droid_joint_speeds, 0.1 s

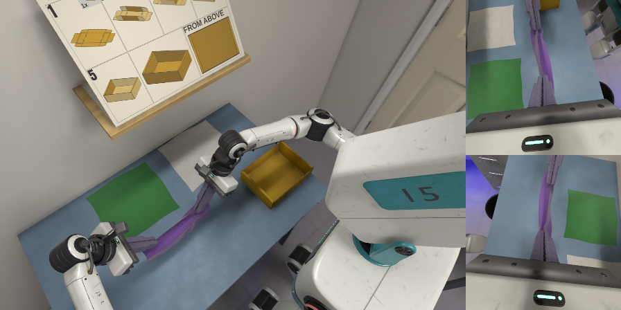R joints 85 7 -75 81 -91 73 -11, 478 144 140, 5 51 -86, 99 -10 0, 2. L joints 84 59 -71 74 -66 97 -77, 498 315 142, -7 -51 -86, -99 11 1, 2. Torso joints 291. Base. Camera 183 332 969, 36 -41 -84, -73 -69 2

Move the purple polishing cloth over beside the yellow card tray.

[-0.04, 0.23, 0.04, 0.09, 0.06, 0.04, -0.14, 1.00, 0.01, -0.19, 0.00, 0.00, -0.04, -0.08, 0.16, 0.96, 0.000, 0.000, 0.000, 0.00]
